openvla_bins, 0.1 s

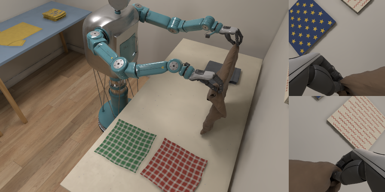R 332 -25 966, 58 76 30, 65 -21 -73, 0, tips 16 54 121, 21 70 125, 4 66 124. L 566 -316 1260, 58 76 30, -65 21 73, 0, tips 12 -37 125, 21 -46 124, 6 -50 125. Base. Camera 1852, 0 -71 -71

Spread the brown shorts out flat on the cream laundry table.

122 129 135 128 127 130 0 128 128 128 128 128 128 128 128 128 123 130 135 129 126 129 0 128 128 128 128 128 128 128 128 128 128 128 128
